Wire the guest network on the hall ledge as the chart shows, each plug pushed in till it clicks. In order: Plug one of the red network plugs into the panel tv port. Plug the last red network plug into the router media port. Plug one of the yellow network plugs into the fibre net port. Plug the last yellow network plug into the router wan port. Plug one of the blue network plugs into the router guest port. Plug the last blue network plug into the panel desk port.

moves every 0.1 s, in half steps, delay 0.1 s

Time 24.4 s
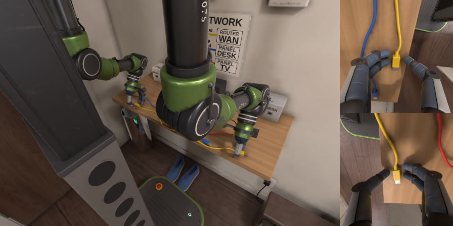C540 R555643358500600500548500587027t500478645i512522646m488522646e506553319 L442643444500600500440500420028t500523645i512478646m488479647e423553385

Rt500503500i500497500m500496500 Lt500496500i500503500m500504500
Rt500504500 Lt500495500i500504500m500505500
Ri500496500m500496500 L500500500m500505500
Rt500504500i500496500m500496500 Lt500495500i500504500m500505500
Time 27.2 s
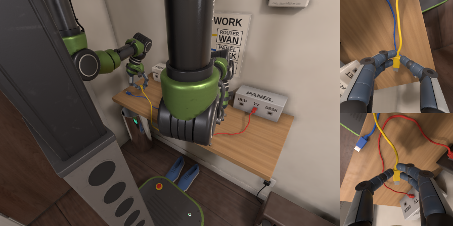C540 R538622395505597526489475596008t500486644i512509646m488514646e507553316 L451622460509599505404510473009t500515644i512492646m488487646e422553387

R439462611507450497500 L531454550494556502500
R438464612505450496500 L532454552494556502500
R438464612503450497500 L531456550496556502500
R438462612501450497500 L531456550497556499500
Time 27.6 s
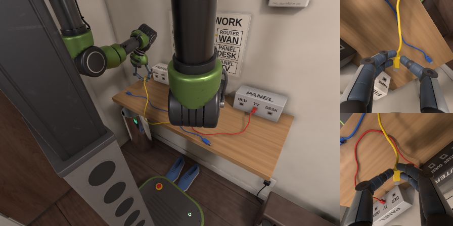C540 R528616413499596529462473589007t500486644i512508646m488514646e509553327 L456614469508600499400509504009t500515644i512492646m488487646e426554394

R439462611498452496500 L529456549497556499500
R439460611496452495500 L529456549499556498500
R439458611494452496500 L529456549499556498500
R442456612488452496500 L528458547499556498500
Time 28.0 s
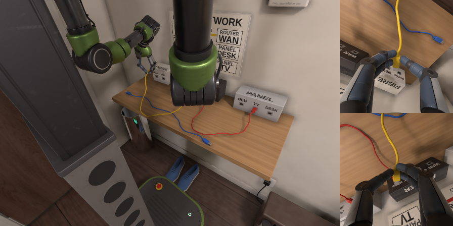C540 R518610432494596526439476576006t500487644i512507645m488514646e509551344 L461608477508599495407510534008t500515644i512492646m488487646e429554399

R447452614481452497500 L528458547501556497500
R457450606475456497500 L526460543501552497500
R468450591473462498500 L524464538504546498500
R479458565478472498500 L517474526502534499500
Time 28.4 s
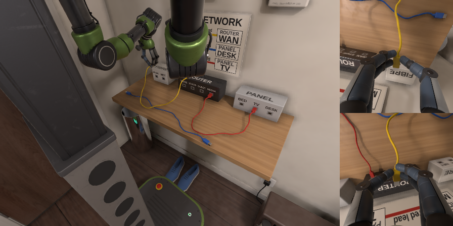C540 R510603449491599512421486560006t500487643i512506645m488514646e506542367 L465601485508599492421511560008t500515644i512492646m488487646e431553404

R490472534487482499500 L510484513
hold
L501496497502502499500
hold
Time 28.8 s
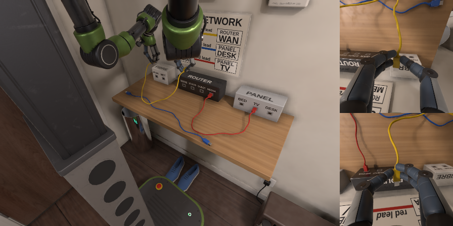C540 R509600454491599505417490555006t500487643i512506645m488514646e505538374 L467600487507599492427511567008t500515644i512492646m488487646e432553405

R499498498
hold
hold
R499502498 L501500497
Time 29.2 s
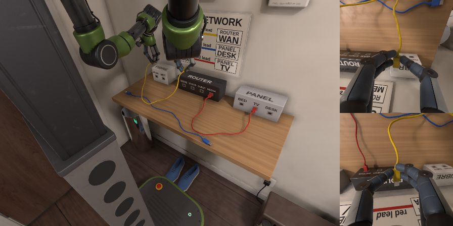C540 R509600454491599505417489555006t500487643i512506645m488514646e505538374 L467600487507599493427510567008t500515644i512492646m488487646e432553405

R501510497e501510502 L500508496e502512504
R500524496e501524502 L500522496e502526504
R500540496e501540502 L500540496e502542504
R500554496e501548502 L501556497e502550504
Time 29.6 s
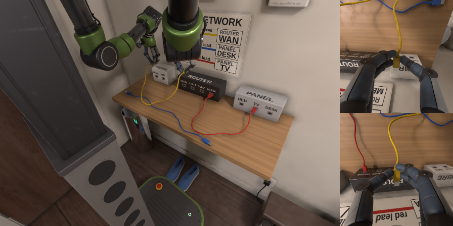C540 R509603454491599505417489555006t500487643i512506645m488514646e505541374 L467603486507599493426510567008t500515644i512492646m488487646e432556405

R499562498e499552503 L499562498e501554502
R499564498e499554503 L499564498e501556502
R499558498e501554502 L499558498e501556502
R501556497e501554502 L500554496e501556502
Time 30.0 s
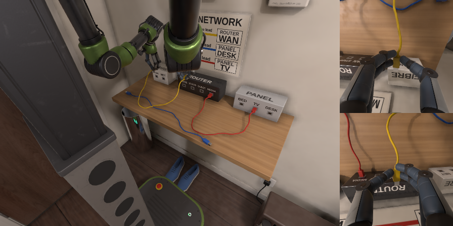C540 R509613454491599505417489555006t500487643i512506645m488514646e505550374 L467614487507599492426510567008t500515644i512492646m488487646e432565405

R501552497e501554502 L500552496e502556504
R501552497e501554502 L500552496e502556504
R501554497e501554502 L501554497e502556504
R501554497e501554502 L499554498e502556504
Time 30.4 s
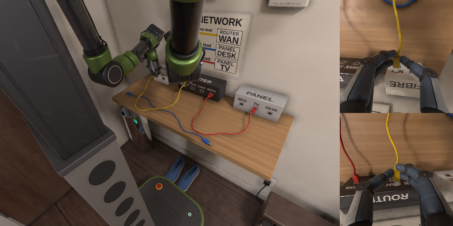C540 R509622454491599505417489555006t500487643i512506645m488514646e505559374 L467622486507599493426510567008t500515644i512492646m488487646e432574405

R498552496e501554502 L499552498e502556504
R498554496e501554502 L499552498e502556504
R498550496e501554502 L501548497e502556504
R501540497e501554502 L501540497e502554506
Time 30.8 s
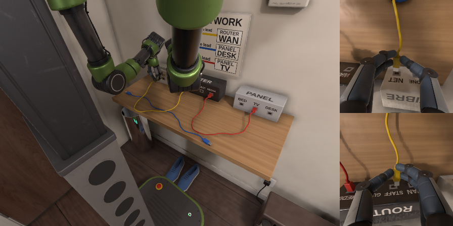C540 R509631454491599505417489555006t500487643i512506645m488514646e505568374 L467631486507599493426510567008t500515644i512492646m488487646e432583405

R501524497e501538502 L501524497e502538506
hold
hold
hold
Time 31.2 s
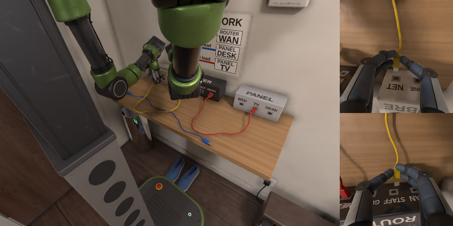C540 R509634454491599505417489555006t500487643i512506645m488514646e505573374 L467634487507599493426510567008t500515644i512492646m488487646e432588405

L512500513494494500500
L522500528492488501500
L527500534492488501500
L525500529
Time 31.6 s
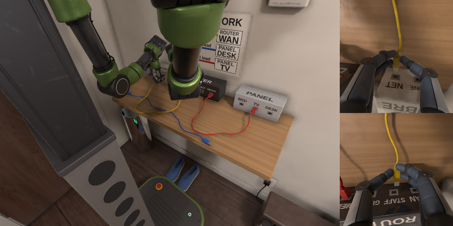C540 R509634454491599505417489555006t500487643i512506645m488514646e505573374 L469635490507599489423512563008t500515644i512492646m488487646e435587410

L519500520
L515498516
L515498516500504500500
L516498517502506499500
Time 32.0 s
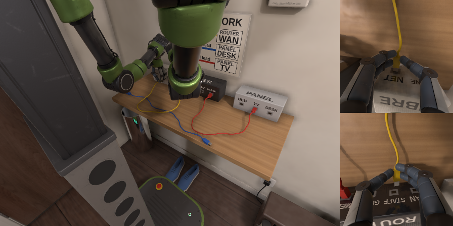C540 R509634454491599505417489555006t500487643i512506645m488514646e505573374 L472635493507599488423513562008t500515644i512492646m488487646e438586415

L517498521502508499500
L517498521
L516498519
hold
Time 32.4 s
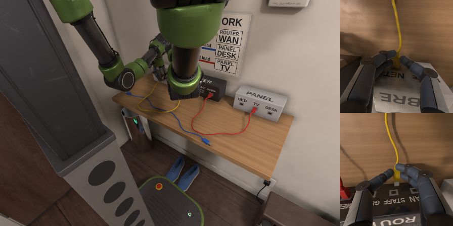C540 R509634453491599505417489555006t500487643i512506645m488514646e505573374 L474635495506599488425513565008t500515644i512492646m488487646e439585417

L507498506
L499498498
L498498494502496499500
L497498493502492499500
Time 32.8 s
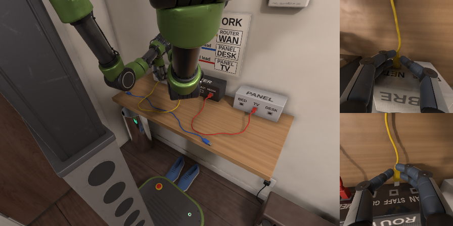C540 R509634454491599505417489555006t500487643i512506645m488514646e505573374 L474635495507599488425513565008t500515644i512492646m488487646e439586417

L497498493
hold
L498498494500498500500
hold
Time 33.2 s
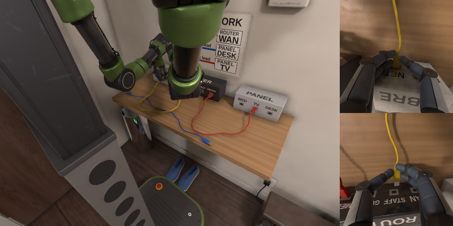C540 R509635454491599505417489555006t500487643i512506645m488514646e505573374 L474635495507599489423513562008t500515644i512492646m488487646e439586416

hold
L498498496t500489496i500510496
L499498498t500494498i500504498m500505498
L498498496t500502500i500493500m500496500
R499498498 L498494494t500508501i500486500m500491500
R494500502 L494484491t500509501i500485500m500491500
R490500506 L488470487502496499500t500505501i500492500m500495500
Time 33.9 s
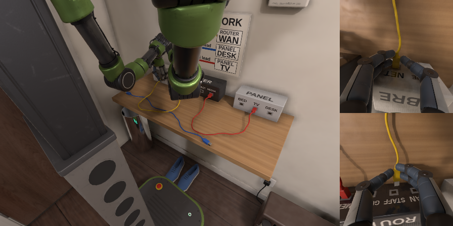C540 R509635454491599505417489555006t500487643i512506645m488514646e505573374 L473634495507599488423513562020t500519645i512484646m488482646e439586416

R487500510 L464458476506482498500t500502501
R485498510 L436452465511464495500
R485498510 L412460460515448494500
R484498509 L401472458519438494500
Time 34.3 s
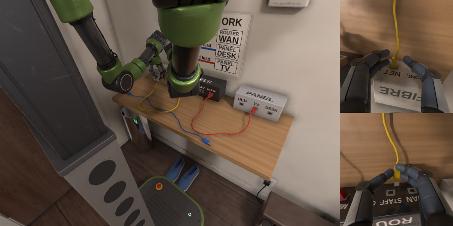C540 R507635456491599505417489555006t500487643i512506645m488514646e504571376 L467628491510599493416512553028t500523646i512478646m488478646e434587410

R485498510 L395486459521432494500
R485500510 L395492461521430494500
R485500510 L395496461521430494500
R483500511 L398498462521430494500
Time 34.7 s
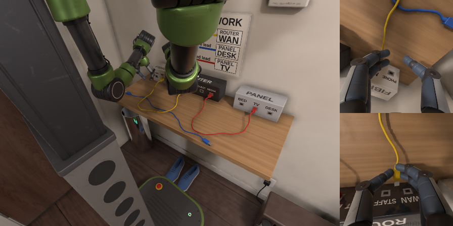C540 R504635458491599505417490555006t500487643i512506645m488514646e503569379 L450626486514599509403512520028t500523646i512478646m488478646e427588397

R483498511 L397498460522430495500
R482498509 L400498461522430495500
R484498509 L410498463522430495500
R484498509 L422498467521432494500
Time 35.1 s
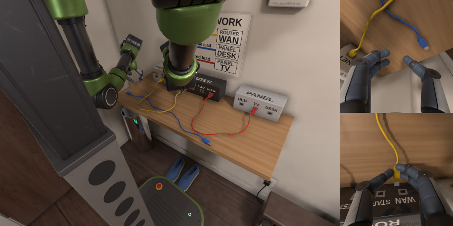C540 R501635460491599505417490555006t500487643i512506645m488514646e502567381 L434626480510596526403515483028t500523646i512478646m488478646e425588385

R486498508 L441498472519440494500
R487498505 L457498479516450496500
L475500486510468498500
hold
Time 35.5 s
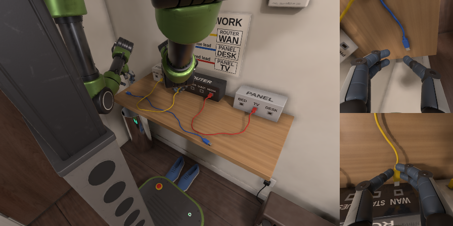C540 R499635461491599505417490555006t500487643i512506645m488514646e501566383 L424625477503592538414522454028t500523646i512478646m488478646e425587379

L497498497
L499498498500498500500
hold
hold
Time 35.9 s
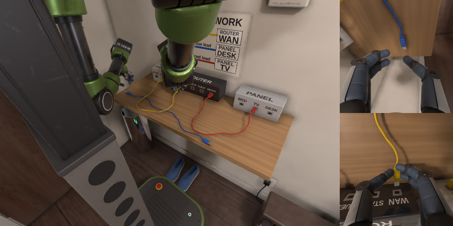C540 R499635461491599505417489555006t500487643i512506645m488514646e500566383 L423626476501592540416522450028t500523646i512478646m488478646e425587379

L501498497
hold
hold
R500498496
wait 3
R507496506495500513500
R514496514488498529500
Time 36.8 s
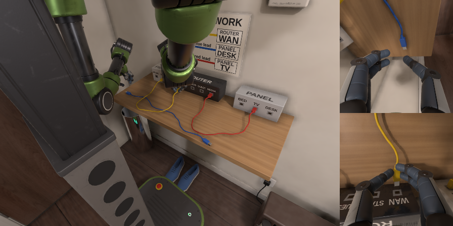C540 R499635461490599505417489555006t500487643i512506645m488514646e501565383 L423626476501592539416522450028t500523646i512478646m488478646e425587379

R522494521484498539500
R524494522482498542500
R524492523489498531500
R521494520496500517500
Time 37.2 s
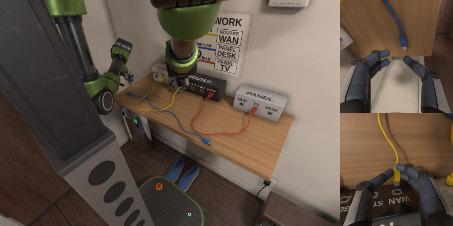C540 R501634465471596496420478555006t500487643i512506645m488514646e507556394 L423626476501592539416522450028t500523646i512478646m488478646e425587379

R515498516508502499500
R511500511520506485500
R510500509525508481500
R511498511523508482500
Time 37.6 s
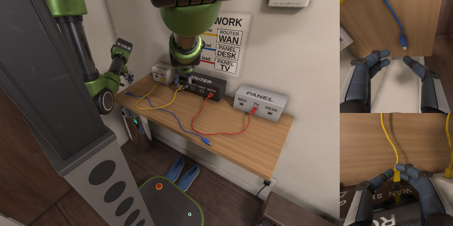C540 R504634468471596501420475555006t500487643i512506645m488514646e507558392 L423626476501592539416522450028t500523646i512478646m488478646e425587379

R516498517
R519496520
R516496517
hold
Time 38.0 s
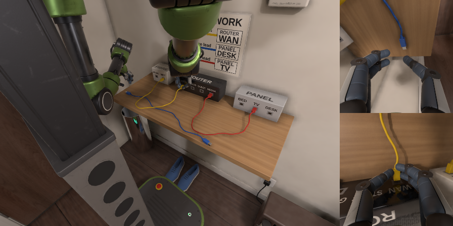C540 R505635469476597508420476555006t500487643i512507645m488514647e507559391 L423625476501592539416522450028t500523646i512478646m488478646e425587379

R507496506
R500496494
R496496491
R495496489
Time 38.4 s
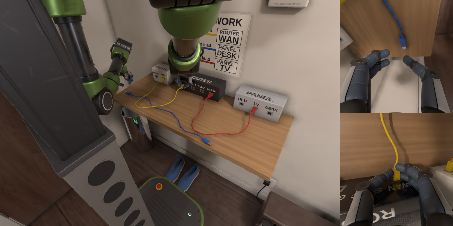C540 R506634470477597509420476556006t500487643i512507645m488514647e507560390 L423626476501592539416522450028t500523646i512478646m488478646e425587379

R494496490502500499500
hold
hold
R496498491
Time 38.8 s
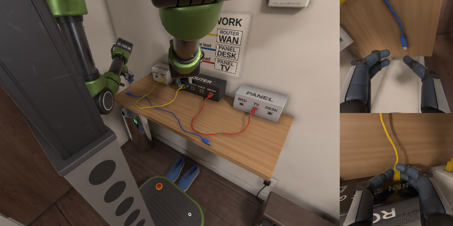C540 R505634470477597510420476555006t500487643i512507645m488514647e507561388 L423626476501592539416522450028t500523646i512478646m488478646e425587379

hold
hold
R498498494t500508497i500496498m500491496
Rt500500499i500504500m500498498
Rt500492502i500513502m500506500
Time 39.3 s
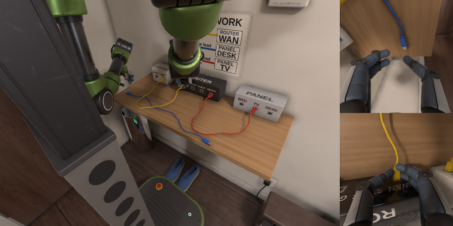C540 R505634470477597510420476555007t500487643i512507644m488515647e506561388 L423626476501592539416522450028t500523646i512478646m488478646e425587379

R497498493t500489502i500516502m500508500
Rt500489502m500508500
Rt500495501m500505500
Rm500502500
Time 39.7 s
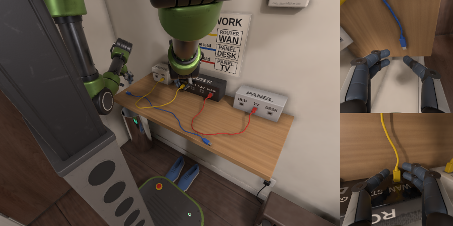C540 R505634469477597510420476555029t500476645i512522646m488523646e506561388 L423625476501592539416522450028t500523646i512478646m488478646e425587379

hold
hold
hold
R498494496 L498494496
R498486496e501488502 L499486498e501488502
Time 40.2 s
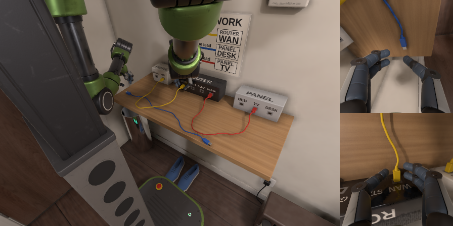C540 R505634469477597510420476555030t500476646i512523647m488523646e506561388 L423625476501592539416522450028t500523646i512478646m488478646e425587379

R501472497e501472502 L499472498e501474502
R501456497e501454502 L501456497e501458502
R501440497e501446502 L501442497e501448502
R499428498e500444500 L500430496e500444504
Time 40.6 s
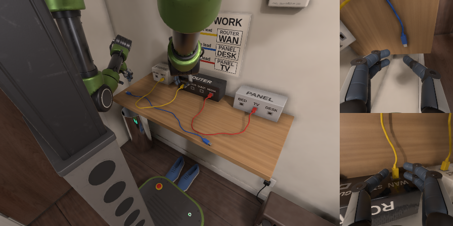C540 R505628469477597509420476555030t500476646i512523647m488523646e506556388 L423620476501592539416522450028t500523646i512478646m488478646e425581379

R498430496e500444500 L500432496e500444504
R498436496e501442502 L501436497e501444502
R500442496e501440502 L499442498e501444502
R501442497e502440504 L499442498e501444502
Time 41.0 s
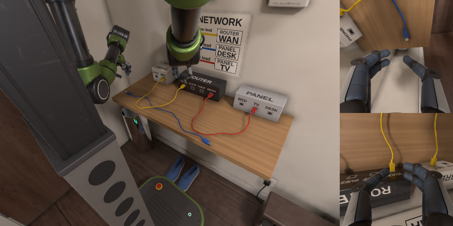C540 R505617469477597510420476555030t500476646i512523647m488523646e506547388 L423609476501592539416522450028t500523646i512478646m488478646e425572379

R501442497e502442504 L499444498e501444502
R501444497e501442502 L501444497e500444500
R500442496e501442502 L501442497e501444502
R500442496e501440502 L500442496e500444500
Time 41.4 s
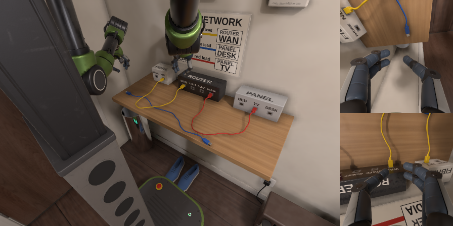C540 R505608469477597510420476555030t500476646i512523647m488523646e506538388 L423600476501592539416522450028t500523646i512478646m488478646e425563379

R498442496e501440502 L500440496e500444500
R499442498e500440504 L498442496e500444500
R499446498e500440504 L499446498e501444502
R501454497e500440504 L499454498e500444500
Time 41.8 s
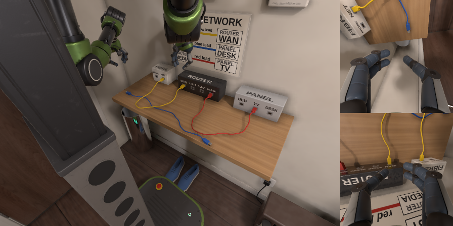C540 R505599469477597510420476555030t500476646i512523647m488523646e506529388 L423591476501592539416522450028t500523646i512478646m488478646e425554379

R500468496e500452504 L501468497e500456500
hold
hold
hold
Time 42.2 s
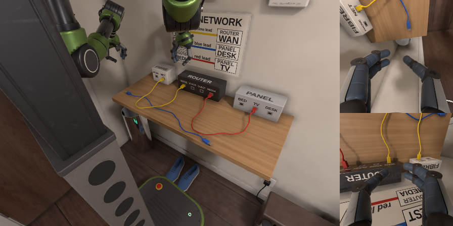C540 R505596469477597509420476555030t500476646i512523647m488523646e506523388 L423587476501592539416522450028t500523646i512478646m488478646e425548379

hold
R505518481500510500500t500502499i500499500m500499500 L500508500500498500500
R510540461498520501500t500507498i500495499m500496499 L499520503497496499500
R515568436496534502500t500503500i500498500m500499500 L500534506493494499500
R520584416496544502500t500507498i500495499m500495499 L501544508490492497500
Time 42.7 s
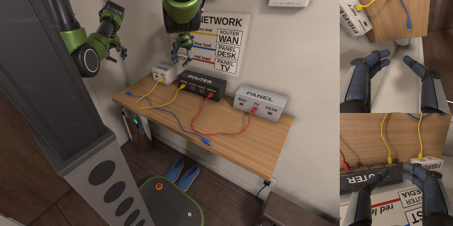C540 R506599466478597510424476560024t500480645i512521646m488521646e507526385 L423589477501592539417522449028t500523646i512478646m488478646e425548380

R523594402496550500500t500497501i500501501m500500501 L502552510488492498500
R524594395496552500500 L501554508488490498500
R523588387495554498500 L499556509488490496500
R523580382495556498500m500501500 L499556507488490496500
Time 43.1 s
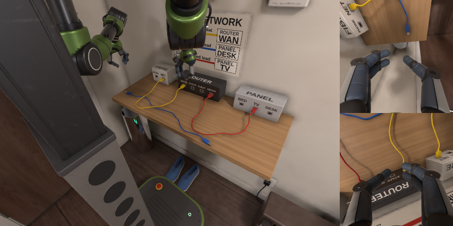C540 R509614451481597514443478579025t500478645i512520647m488521647e509536372 L423598479500595533420520444028t500523646i512478646m488478646e426549385

R527568375497558499500i500501500 L499556507488488496500
R527554370499562498500 L500556504488488498500
R530534362502564499500 L499556503488488498500
R529518359504566500500 L498556501488488498500
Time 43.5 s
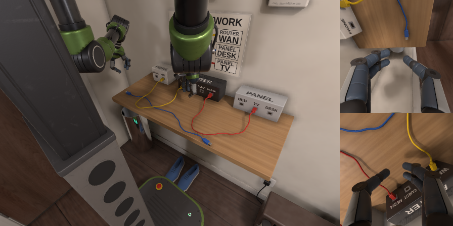C540 R514625432487598518472479594027t500477645i512521647m488521647e511545352 L423608480500597526424517437028t500523646i512478646m488478646e427550391

R530506356504568500500 L498554501488488496500
R530502356501568502500 L499556498486488497500
R531504358496568502500 L497556499486486497500
R529508359494570502500 L497558497484486498500
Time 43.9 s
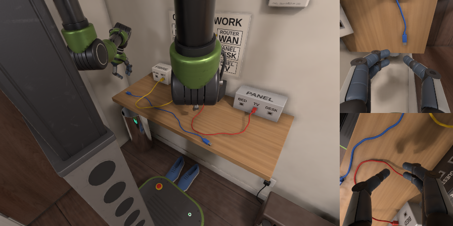C540 R519627409495597523509478597027t500477645i512521647m488521647e510550328 L423617480500598519429513431028t500523646i512478646m488478646e427550397

R524512363490572502500 L497556497484484498500
R520516369486572503500 L497556493484484498500
R516524386481572506500 L496556491484484498500
R513532404477570507500 L497554488484484498500
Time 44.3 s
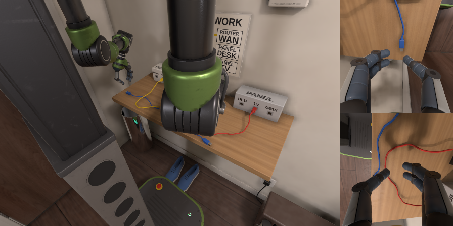C540 R523629387502598518547483587027t500477645i512521647m488521647e505549312 L422627479500600510435507424028t500523646i512478646m488478646e428550404

R509534427475562508500 L497548486485486500500
R507530448477550507500 L497538488487488499500
R504520468484532504500 L497524493491492499500
hold
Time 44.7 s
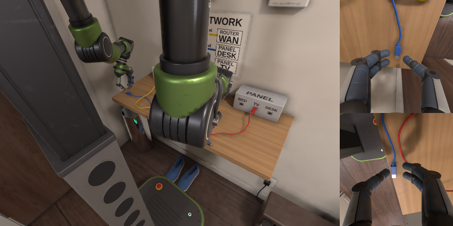C540 R525634375501600505574496567027t500477645i512521647m488521647e503549311 L422634478500600501441501419028t500523646i512478646m488478646e428549410

L498504496498498501500
hold
R498500496
hold
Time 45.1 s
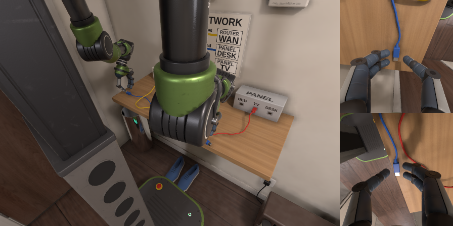C540 R525635374501600502577498564027t500477645i512521647m488521647e503549311 L422636477500600500442500418028t500523646i512478646m488478646e428549411

hold
hold
R500500500
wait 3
R498512501498498501500 L501510497
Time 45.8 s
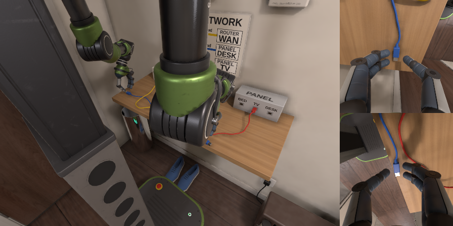C540 R525636374501600502577498564027t500477645i512521647m488521647e503549311 L422636477500600500442500418028t500523646i512478646m488478646e428549411

R497522503496496502500 L501522497
R499532503 L501530497
R498534501496498502500 L499534498
R500530500 L499530498
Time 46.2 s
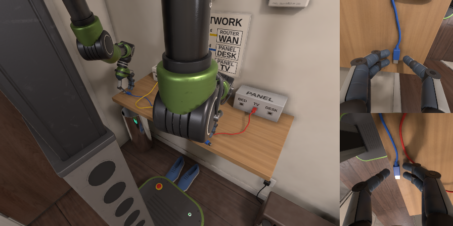C540 R525640375500600500575499566027t500477645i512521647m488521647e505550314 L422640477500600500442500418028t500523646i512478646m488478646e428549413

R499524498 L498524496
R499516498 L498514496
hold
hold
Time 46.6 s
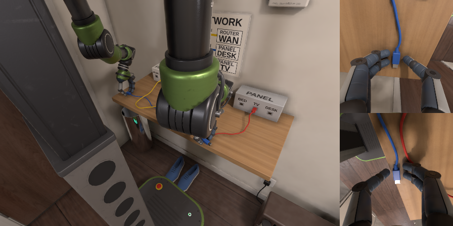C540 R525643375500600500576500566026t500477645i512521647m488521647e506550316 L422643477500600500442500418028t500523646i512478646m488478646e428548415

hold
Rt500504500i500496500m500496500 Lt500495500i500503501m500503501
Rt500505500i500495500m500495500 Li500504501m500504501
Rt500505500i500495500m500495500 Lt500494500i500504500m500505500
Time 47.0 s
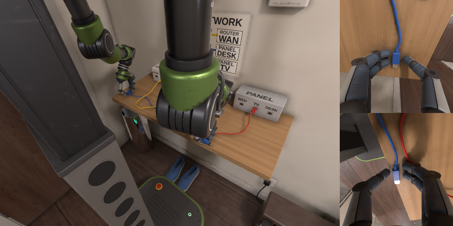C540 R525643375500600500576500566022t500480645i512519647m488519647e506550316 L422643477500600500442500418023t500520646i512480647m488480647e428548415

R498500496t500505500i500495500m500495500 Lt500494500i500506500m500506500
Rt500505500i500495500m500495500 L499500498t500495500i500506500m500506500
Rt500505500i500495500m500495500 Lt500494500i500505500m500506500
Rt500500499i500495500m500499500 Lt500499500i500501500m500501500
